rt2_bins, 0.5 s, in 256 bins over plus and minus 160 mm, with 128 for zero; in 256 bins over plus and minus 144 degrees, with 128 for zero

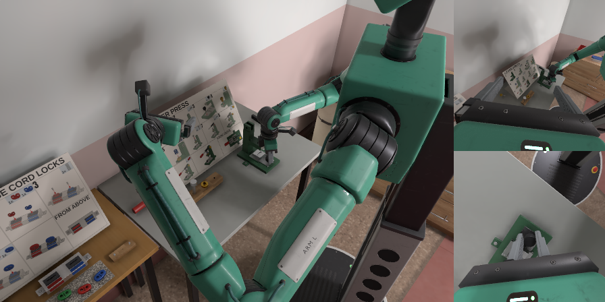R 381 -182 44, -10 -5 -99, -46 89 0, 26. L 500 330 570, 26 -88 -40, -97 -24 -10, 110. Base. Camera 96 883 1081, 30 -67 -68, -91 -42 1

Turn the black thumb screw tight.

0 127 129 127 128 128 126 220 128 128 128 128 128 128 0 128 128 128
